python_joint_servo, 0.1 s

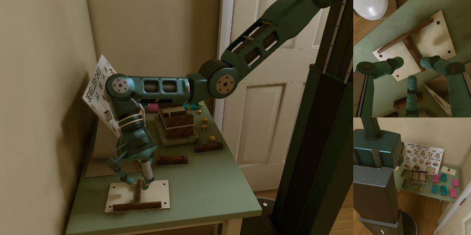R joints -6 44 55 40 -107 83, 578 116 862, 0 0 -100, 37 -93 0, 34, tips 0 -26 152, 22 13 152, -21 12 152. Torso joints 676. Base. Camera 592 627 1331, -19 -85 -49, -97 23 -1
arm.servo_j([-0.097, 0.767, 0.952, 0.699, -1.863, 1.452])
arm.gripper.move(0.034)
arm.move_thumb(0.000, -0.026, 0.152)
arm.move_index(0.022, 0.013, 0.152)
arm.move_middle(-0.021, 0.012, 0.152)
torso.move(0.676)
base.move(0.000, 0.000, 0.000)

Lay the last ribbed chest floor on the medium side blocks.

arm.servo_j([-0.095, 0.766, 0.907, 0.691, -1.829, 1.420])
arm.move_thumb(0.000, -0.025, 0.152)
arm.move_index(0.021, 0.012, 0.152)
arm.move_middle(-0.021, 0.013, 0.152)
base.move(0.000, 0.000, -0.001)
